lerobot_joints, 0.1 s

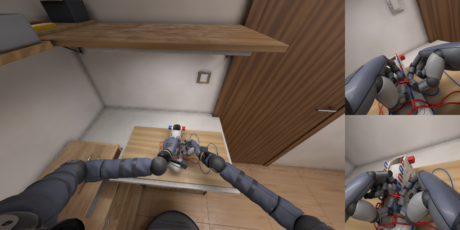R joints 15 36 -52 104 21 -20 87, 479 -13 949, 6 86 -50, 100 -9 -4, 0, tips 17 37 106, 19 52 108, 7 44 66, -10 42 59, -22 41 53. L joints 38 31 -85 112 -22 -63 97, 484 0 955, 38 -30 -87, -91 6 -42, 5, tips 17 -33 106, 18 -61 108, 6 -44 72, -10 -40 64, -21 -39 58. Torso joints 846. Base. Camera 132 7 1561, 71 6 -70, 8 -100 0
{"right_j1.pos": 15.4, "right_j2.pos": 35.9, "right_j3.pos": -52.1, "right_j4.pos": 103.6, "right_j5.pos": 20.8, "right_j6.pos": -20.4, "right_j7.pos": 87.2, "right_grip.pos": 0, "right_thumb_x.pos": 17.3, "right_thumb_y.pos": 37.2, "right_thumb_z.pos": 106.4, "right_index_x.pos": 19.0, "right_index_y.pos": 52.1, "right_index_z.pos": 108.2, "right_middle_x.pos": 6.8, "right_middle_y.pos": 43.9, "right_middle_z.pos": 65.6, "right_ring_x.pos": -9.7, "right_ring_y.pos": 41.8, "right_ring_z.pos": 58.7, "right_little_x.pos": -21.8, "right_little_y.pos": 40.7, "right_little_z.pos": 53.2, "left_j1.pos": 37.9, "left_j2.pos": 31.4, "left_j3.pos": -84.5, "left_j4.pos": 111.6, "left_j5.pos": -21.8, "left_j6.pos": -62.9, "left_j7.pos": 97.1, "left_grip.pos": 5, "left_thumb_x.pos": 17.1, "left_thumb_y.pos": -32.7, "left_thumb_z.pos": 106.1, "left_index_x.pos": 17.9, "left_index_y.pos": -61.1, "left_index_z.pos": 108.1, "left_middle_x.pos": 6.4, "left_middle_y.pos": -43.6, "left_middle_z.pos": 71.6, "left_ring_x.pos": -10.0, "left_ring_y.pos": -40.0, "left_ring_z.pos": 63.9, "left_little_x.pos": -21.3, "left_little_y.pos": -38.8, "left_little_z.pos": 57.9, "t1.pos": 846.2, "forward.pos": 0.0, "left.pos": 0.0, "turn_left.pos": 0.0}

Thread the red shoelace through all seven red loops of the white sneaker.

{"right_j1.pos": 15.3, "right_j2.pos": 36.6, "right_j3.pos": -52.3, "right_j4.pos": 103.3, "right_j5.pos": 21.3, "right_j6.pos": -19.6, "right_j7.pos": 87.1, "right_grip.pos": 0, "right_thumb_x.pos": 17.6, "right_thumb_y.pos": 40.4, "right_thumb_z.pos": 104.9, "right_index_x.pos": 19.3, "right_index_y.pos": 49.3, "right_index_z.pos": 106.8, "right_middle_x.pos": 6.7, "right_middle_y.pos": 44.4, "right_middle_z.pos": 65.3, "right_ring_x.pos": -9.8, "right_ring_y.pos": 42.0, "right_ring_z.pos": 58.3, "right_little_x.pos": -21.7, "right_little_y.pos": 40.7, "right_little_z.pos": 53.0, "left_j1.pos": 38.2, "left_j2.pos": 31.9, "left_j3.pos": -84.2, "left_j4.pos": 113.1, "left_j5.pos": -21.0, "left_j6.pos": -63.7, "left_j7.pos": 96.4, "left_grip.pos": 5, "left_thumb_x.pos": 17.2, "left_thumb_y.pos": -32.0, "left_thumb_z.pos": 106.3, "left_index_x.pos": 17.9, "left_index_y.pos": -61.1, "left_index_z.pos": 108.1, "left_middle_x.pos": 6.3, "left_middle_y.pos": -43.6, "left_middle_z.pos": 73.3, "left_ring_x.pos": -10.0, "left_ring_y.pos": -40.5, "left_ring_z.pos": 65.1, "left_little_x.pos": -21.1, "left_little_y.pos": -38.9, "left_little_z.pos": 59.0, "t1.pos": 846.2, "forward.pos": 0.0, "left.pos": 0.0, "turn_left.pos": 0.0}
